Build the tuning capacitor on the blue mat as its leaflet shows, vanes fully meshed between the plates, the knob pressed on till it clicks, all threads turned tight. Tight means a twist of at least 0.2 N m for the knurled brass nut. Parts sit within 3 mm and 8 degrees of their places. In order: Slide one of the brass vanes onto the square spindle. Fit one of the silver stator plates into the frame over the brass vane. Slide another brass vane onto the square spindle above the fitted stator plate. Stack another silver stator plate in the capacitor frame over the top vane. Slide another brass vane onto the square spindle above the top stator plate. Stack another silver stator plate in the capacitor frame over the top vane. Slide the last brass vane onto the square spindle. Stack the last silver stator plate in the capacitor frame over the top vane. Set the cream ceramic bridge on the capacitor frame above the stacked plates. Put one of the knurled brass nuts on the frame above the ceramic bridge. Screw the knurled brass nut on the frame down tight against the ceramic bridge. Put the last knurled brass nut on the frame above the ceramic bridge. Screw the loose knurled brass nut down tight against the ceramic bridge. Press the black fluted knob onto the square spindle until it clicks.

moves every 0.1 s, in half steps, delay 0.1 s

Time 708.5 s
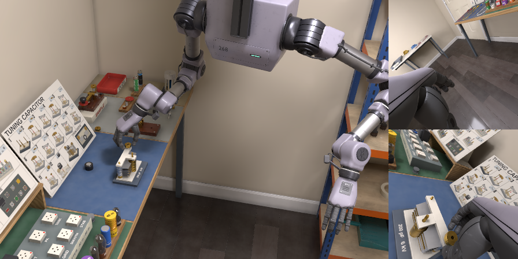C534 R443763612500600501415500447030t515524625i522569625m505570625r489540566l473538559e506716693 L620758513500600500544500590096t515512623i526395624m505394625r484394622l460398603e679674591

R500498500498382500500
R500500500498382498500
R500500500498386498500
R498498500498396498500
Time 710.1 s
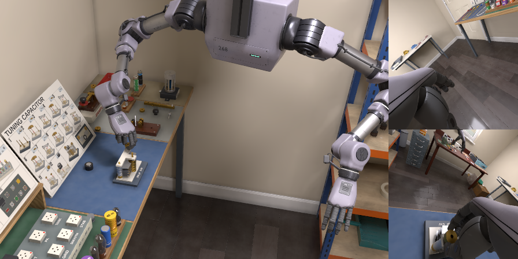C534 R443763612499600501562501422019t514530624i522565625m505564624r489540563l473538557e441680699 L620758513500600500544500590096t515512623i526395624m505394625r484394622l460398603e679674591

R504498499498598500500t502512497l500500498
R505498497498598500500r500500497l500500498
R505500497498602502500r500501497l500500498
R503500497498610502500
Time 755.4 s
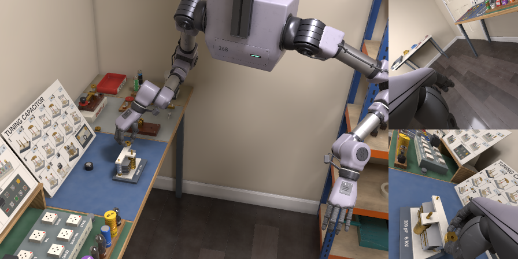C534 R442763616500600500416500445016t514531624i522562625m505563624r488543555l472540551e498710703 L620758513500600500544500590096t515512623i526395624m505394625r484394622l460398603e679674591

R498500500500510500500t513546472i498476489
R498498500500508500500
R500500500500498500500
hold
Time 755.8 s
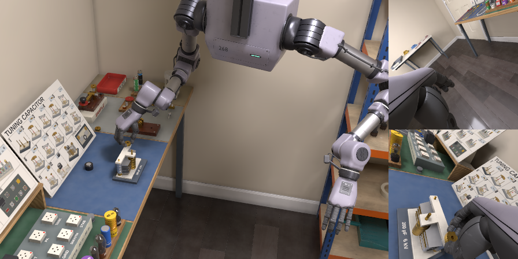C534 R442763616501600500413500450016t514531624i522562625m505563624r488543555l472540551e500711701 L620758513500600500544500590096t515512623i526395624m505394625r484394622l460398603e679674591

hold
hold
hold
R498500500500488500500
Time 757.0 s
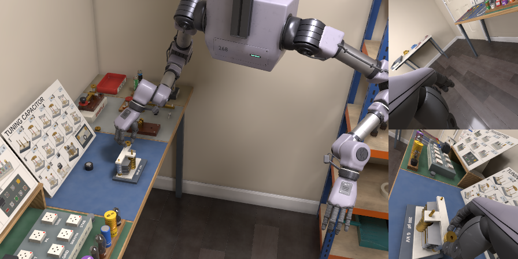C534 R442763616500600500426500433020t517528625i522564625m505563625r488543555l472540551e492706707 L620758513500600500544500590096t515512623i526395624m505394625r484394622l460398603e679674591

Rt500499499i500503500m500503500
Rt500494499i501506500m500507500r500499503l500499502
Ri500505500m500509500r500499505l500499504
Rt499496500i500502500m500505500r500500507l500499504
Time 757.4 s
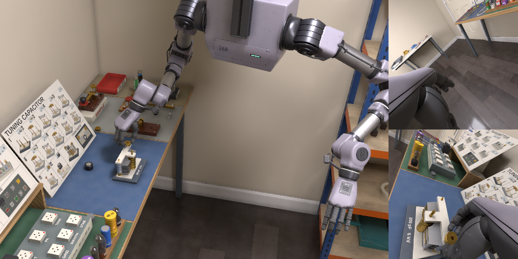C534 R442763616500600500426500433028t516525624i522568625m505568625r488542557l472539552e492706707 L620758513500600500544500590096t515512623i526395624m505394625r484394622l460398603e679674591

Rt499500500m500500501r500499506l500499505
Rt499501501m500497501r500499505l500499504
Rr500498504l500499504
hold
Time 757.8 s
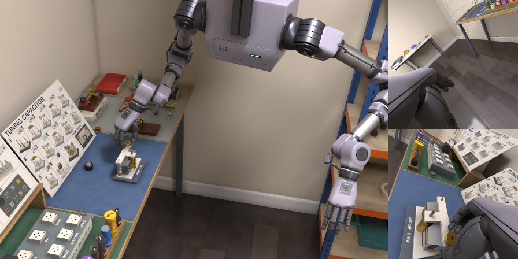C534 R442763616500600500426500433031t515523624i522569625m505570626r489541564l473538558e492706707 L620758513500600500544500590096t515512623i526395624m505394625r484394622l460398603e679674591

Rt500501500
R500498500
R500486502500504500500
R494474509500510500500t500499500i500502500m500501500
R481474529500526500500t500497500i500504500m500503500
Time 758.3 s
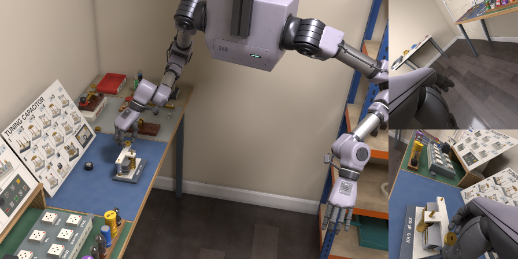C534 R442762616500600500425500434030t515524625i522569625m505569626r489540566l473538559e492706707 L620758513500600500544500590096t515512623i526395624m505394625r484394622l460398603e679674591

R466484550500544500500
R454502568500558500500
R446516578500566500500t500499500
R442522583500568500500
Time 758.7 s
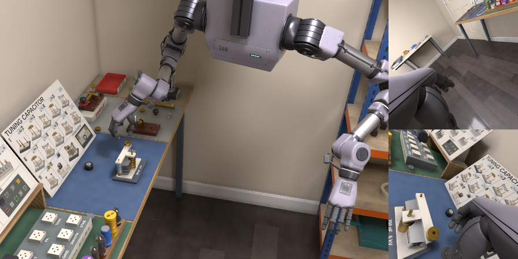C534 R436759625501600500410500457036t515521625i523573625m505572626r489540566l473538559e484698713 L620758513500600500544500590096t515512623i526395624m505394625r484394622l460398603e679674591

R440524585502568500500
R442524583502566500500
R444524584502566500500
R445524582502566500500
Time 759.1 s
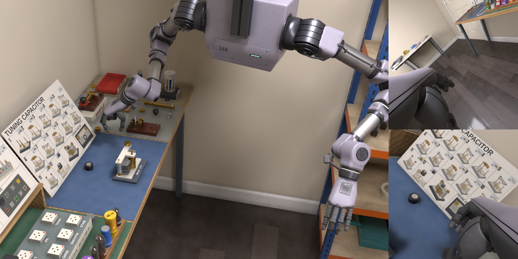C534 R424764642501600500400501504036t515521625i523573625m505572626r489540566l473538559e470689716 L620758513500600500544500590096t515512623i526395624m505394625r484394622l460398603e679674591

R442524583502568500500
R442526583500568500500
R445526582500566500500
R445528580502564500500
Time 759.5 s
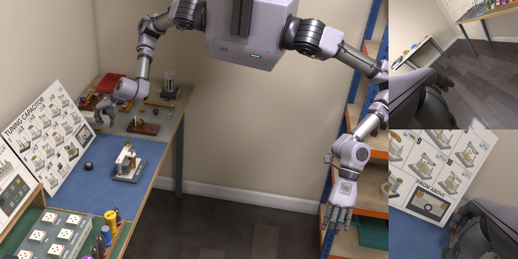C534 R412769659501600499413501549036t515521625i523573625m505572626r489540566l473538559e457680715 L620758513500600500544500590096t515512623i526395624m505394625r484394622l460398603e679674591

R451524571502558500500
R463518553502546500500
R476512536502530500500
R488506518500514500500
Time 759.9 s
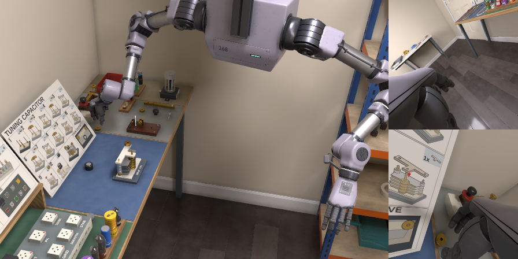C534 R402774673500600500440500580036t515521625i523573625m505572626r489540566l473538559e449677711 L620758513500600500544500590096t515512623i526395624m505394625r484394622l460398603e679674591

R497502505500504500500
hold
hold
hold
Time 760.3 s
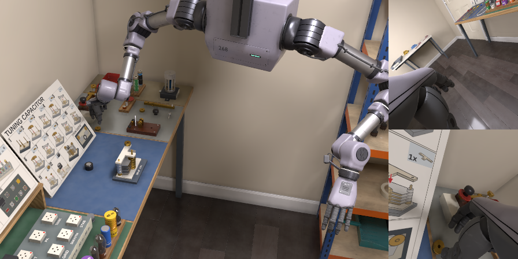C534 R400775675500600500445500584036t515521625i523573625m505572626r489540566l473538559e449677710 L620758513500600500544500590096t515512623i526395624m505394625r484394622l460398603e679674591

hold
R498510498
R499522496
R502536492
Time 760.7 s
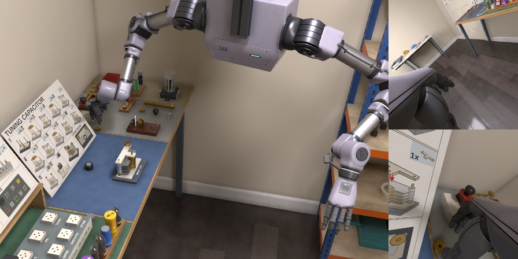C534 R400776675500600500445500583036t515521625i523573625m505572626r489540566l473538559e450678710 L620758513500600500544500590096t515512623i526395624m505394625r484394622l460398603e679674591

R502544492
R501540494
R500530498
R500514500
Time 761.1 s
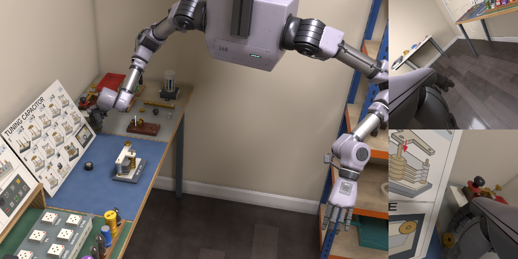C534 R400784674500600500445500583036t515521625i523573625m505572626r489540566l473538559e459692707 L620758513500600500544500590096t515512623i526395624m505394625r484394622l460398603e679674591

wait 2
Rt500502500i500499500m500497500
Rt500506500i500495500m500494500
Rt500509500i499492500m500491500
Rt500510500i499490500m500494500
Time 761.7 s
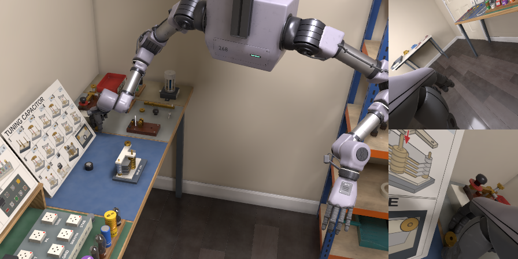C534 R400785674500600500445500583033t515523625i523572625m505570626r489540566l473538559e460694706 L620758513500600500544500590096t515512623i526395624m505394625r484394622l460398603e679674591

Rt500505500i500495500m500494500
Rt500500499i500499500m500498500
Rt501505498i500498499m500497498
R500502500t501511497i500496499m500495498r500500497l500500498
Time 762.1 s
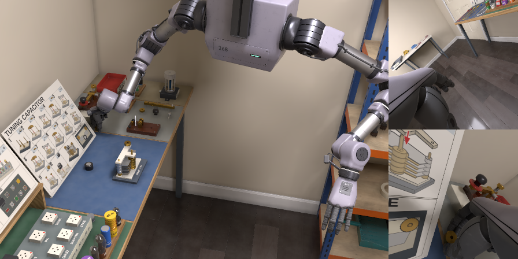C534 R400785674500600500445500583021t515528625i522565626m505564626r489540566l473538559e460694706 L620758513500600500544500590096t515512623i526395624m505394625r484394622l460398603e679674591

Rt501510498m500496498
Rr500500497l500500497
Rm500496498r500500497
Rt500508498r500500497l500500498
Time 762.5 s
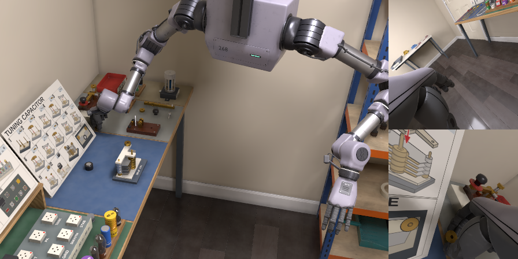C534 R400785674500600500445500583019t515530624i522565625m505563625r489540563l473538557e460694706 L620758513500600500544500590096t515512623i526395624m505394625r484394622l460398603e679674591

Rl500500498
R500498500r500500497l500500498
R500484500500496500500
R500468498500492500500r500501497l500501498
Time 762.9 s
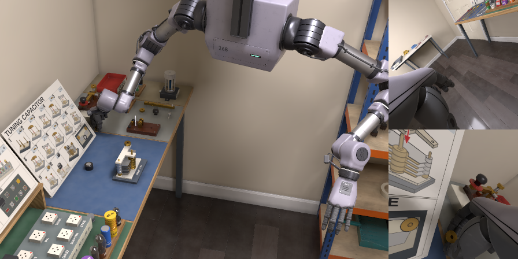C534 R400785674500600500445500583019t515530624i522565625m505563625r489540559l473538555e460693707 L620758513500600500544500590096t515512623i526395624m505394625r484394622l460398603e679674591

R503448484500478500500
R512438466500464500500
R525446444500448498500i500496499m500496499r500501499l500501498
R533462427500438498500t501510497i500495498m500495498
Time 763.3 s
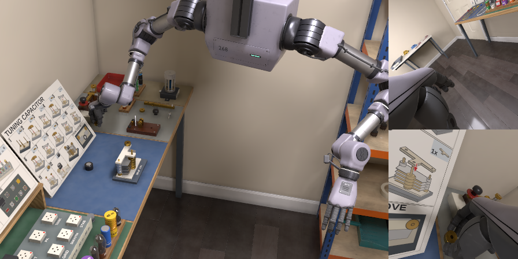C534 R402774669499600500430499571019t515530624i522565625m505563625r488541557l473539553e452679712 L620758513500600500544500590096t515512623i526395624m505394625r484394622l460398603e679674591

R537472416500432500500t501511497i500494498r500502499
R537474416498434500500t501512497m500494498l500501499
R535472416498432500500
R533470417500432500500
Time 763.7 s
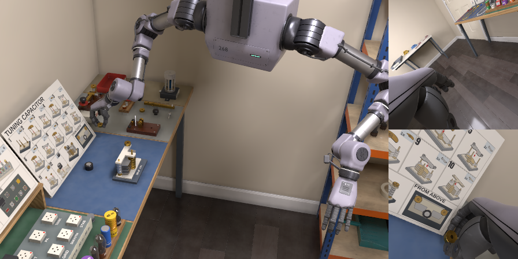C534 R409769655500600500407500537019t515530624i522565625m505563625r488543556l472539551e456680714 L620758513500600500544500590096t515512623i526395624m505394625r484394622l460398603e679674591

R535472416500432500500
R535472416498432500500
R535472416498432500500
R535472418498432500500
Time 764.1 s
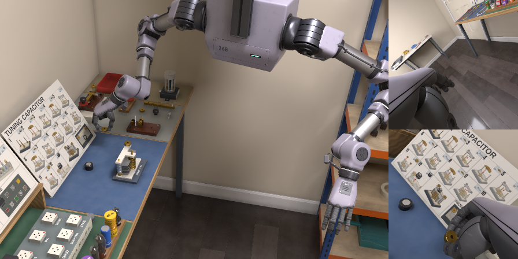C534 R416763637500600501401500488019t515530624i522565625m505563625r488543556l472540551e458682714 L620758513500600500544500590096t515512623i526395624m505394625r484394622l460398603e679674591

R535472416498432500500
R536472414498432500500
R536474414500432500500
R535480418500434498500
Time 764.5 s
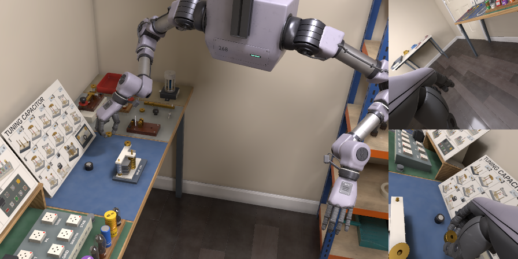C534 R424757620500600500418500443019t515530624i522565625m505563625r488543556l472540551e458685712 L620758513500600500544500590096t515512623i526395624m505394625r484394622l460398603e679674591

R535492418500432498500
R533504417500432500500
R535520418498432500500
R533526425498438500500
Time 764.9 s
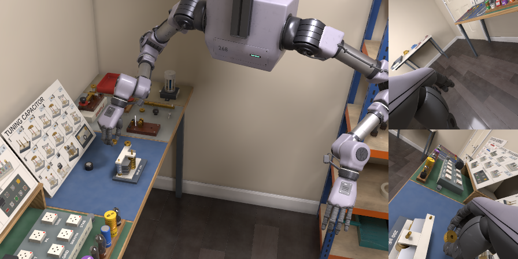C534 R431755604500600501453501412019t515530624i522565625m505563625r488543556l472540551e463698704 L620758513500600500544500590096t515512623i526395624m505394625r484394622l460398603e679674591

R523522442500452500500
R515516462500468500500
R507508485500484500500
R503502497
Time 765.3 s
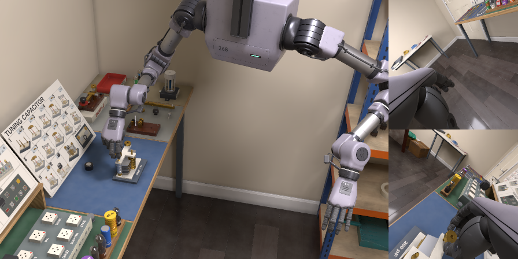C534 R437759591500600500486500401019t515530624i522565625m505563625r488543556l472540551e468710691 L620758513500600500544500590096t515512623i526395624m505394625r484394622l460398603e679674591

hold
hold
hold
R498506502
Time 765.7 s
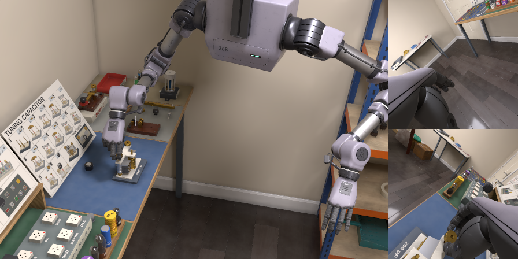C534 R437759590500600500489500401019t515530624i522565625m505563625r488543556l472540551e468711690 L620758513500600500544500590096t515512623i526395624m505394625r484394622l460398603e679674591

R498510500
R498512500
R498512500
R498512500
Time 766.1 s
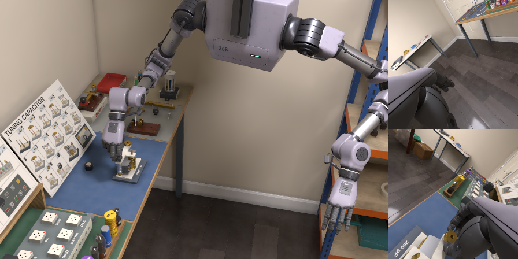C534 R437761591500600500488500401019t515530624i522565625m505563625r488543556l472540551e469711690 L620758513500600500544500590096t515512623i526395624m505394625r484394622l460398603e679674591

R500508500
hold
R500500500
R500500500
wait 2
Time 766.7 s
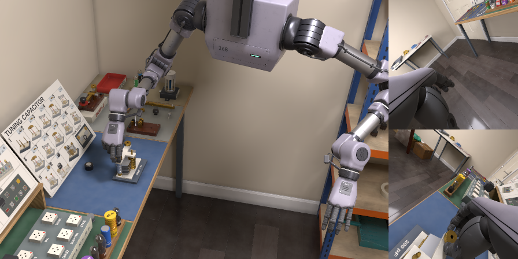C534 R437763590500600500488500401019t515530624i522564625m505563625r488543556l472540551e470712689 L620758513500600500544500590096t515512623i526395624m505394625r484394622l460398603e679674591

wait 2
R500500500500506500500t500507498i500496499m500497499
R498500498500518500500t500501500i500499500m500499500
R500500498500534500500t500501500i500499500m500499500
R500500498500552500500t500501500i500499500
R500500498500568500500i500499500m500499500
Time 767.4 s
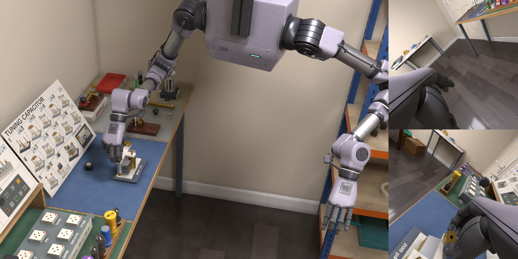C534 R437762590500600500476500403021t515528625i522565625m505563626r488543556l472540551e475714688 L620758513500600500544500590096t515512623i526395624m505394625r484394622l460398603e679674591

R500500498500588500500
R502502498500604500500
R502502498502614500500t502503499
R502500498502614500500t502504499i500499499
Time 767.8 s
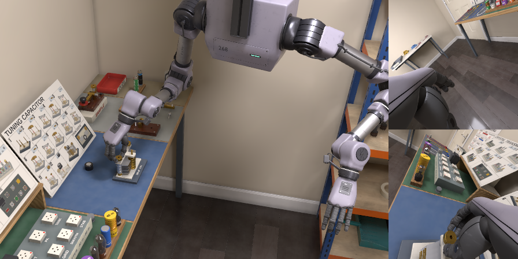C534 R437763590501600500426500433021t514528625i522565625m505563626r488543556l472540551e496723677 L620758513500600500544500590096t515512623i526395624m505394625r484394622l460398603e679674591

R500500498502614502500m500499499
R500500498502612502500t501504499
R498500498502614500500
R498500498502606500500t501500500i500502500m500502499
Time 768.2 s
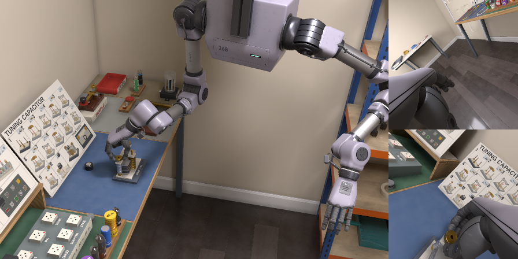C534 R437763590500600499400500507021t515529624i522565625m505564626r488543556l472540551e509726655 L620758513500600500544500590096t515512623i526395624m505394625r484394622l460398603e679674591

R498498498502586500500t501497500i500504500m500504499
R498498498502560500500i500505500m500505499
R498500500502526498500t501497499i500503500
R500500502502492498500t500497500i500500501m500502500r500499503l500499503
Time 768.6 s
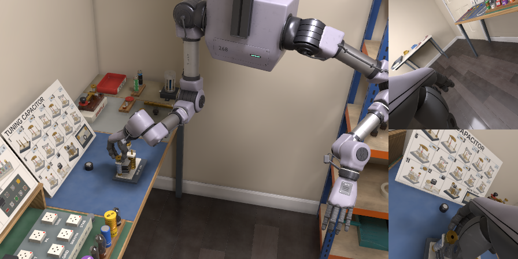C534 R437762590500600499422500563026t516527624i522569625m505568625r488543556l472540551e504726640 L620758513500600500544500590096t515512623i526395624m505394625r484394622l460398603e679674591

R502500502500462500500t499498500r500498506l501498505
R502502500500434500500m500500501r500497507l501498506
R502502500500408500500r500498506l500499505
R500500500500392500500r500499504l500500504
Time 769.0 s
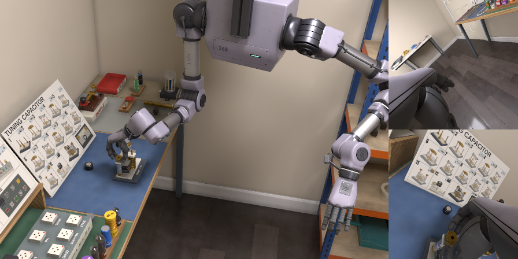C534 R437763590500600500410500544030t515524624i522569626m505570625r489541561l473538555e507726644 L620758513500600500544500590096t515512623i526395624m505394625r484394622l460398603e679674591

R500500502498382500500r500500503
R500500502498382500500
R500498502498384502500
R500498500498384502500
